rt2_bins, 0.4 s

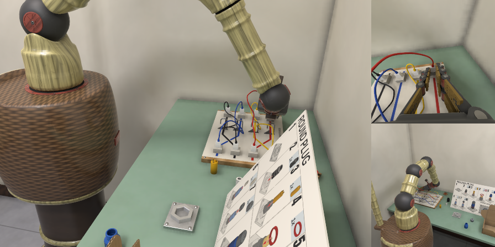R 738 167 59, 20 82 -54, 96 -27 -5, 15. Camera 468 -887 531, -4 89 -45, 100 4 0

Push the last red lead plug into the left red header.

0 126 129 127 124 114 138 255
